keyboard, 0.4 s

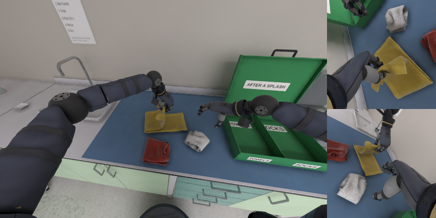R 223 412 364, -15 98 14, -71 -21 67, 80, tips 15 -1 124, 21 94 125, 4 94 125, -13 95 122, -27 92 108. L -4 447 477, -31 92 23, -95 -30 -6, 5, tips 16 -40 123, 21 -60 125, 4 -60 125, -12 -56 121, -28 -58 109. Base. Head -6 43. Camera 1476, 0 68 73, 100 0 0

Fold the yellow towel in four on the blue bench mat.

L> d55 f46 w3 i1 e1 j5 x5 thumb 1 -7 -3 index -1 4 -1 middle 0 2 -1 little 0 1 0
